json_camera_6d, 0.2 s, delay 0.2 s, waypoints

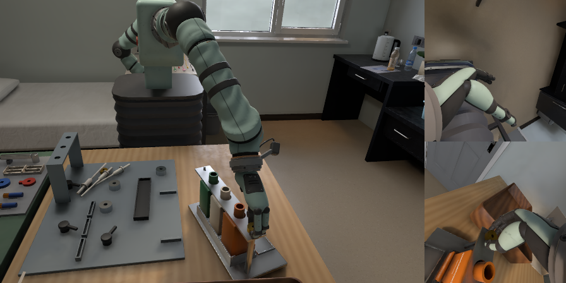R 85 173 620, -4 88 48, 18 48 -86, 18, tips 12 23 104, 20 54 105, 5 54 104. L -106 -152 1657, 89 32 -31, 2 -72 -70, 81, tips 13 10 103, 18 -89 104, 3 -90 105. Base. Camera 1469, 4 -88 -47
{"right": {"position": [0.085, 0.173, 0.620], "rotation": [0.983, -0.051, 0.177, 0.180, 0.476, -0.861], "gripper": 0.018, "thumb": [0.012, 0.023, 0.104], "index": [0.020, 0.054, 0.105], "middle": [0.005, 0.054, 0.104]}, "left": {"position": [-0.106, -0.152, 1.657], "rotation": [0.447, -0.619, 0.646, 0.016, -0.716, -0.698], "gripper": 0.081, "thumb": [0.013, 0.010, 0.103], "index": [0.018, -0.089, 0.104], "middle": [0.003, -0.090, 0.105]}, "base": [0.000, 0.000, 0.000]}

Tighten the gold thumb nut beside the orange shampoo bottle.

{"right": {"position": [0.084, 0.173, 0.619], "rotation": [0.987, -0.035, 0.157, 0.155, 0.472, -0.868], "gripper": 0.001, "thumb": [0.017, 0.058, 0.087], "index": [0.018, 0.038, 0.098], "middle": [0.004, 0.040, 0.097]}, "left": {"position": [-0.105, -0.152, 1.657], "rotation": [0.451, -0.617, 0.645, 0.015, -0.718, -0.696], "gripper": 0.081, "thumb": [0.013, 0.010, 0.103], "index": [0.018, -0.089, 0.104], "middle": [0.003, -0.090, 0.105]}, "base": [0.000, 0.000, 0.000]}
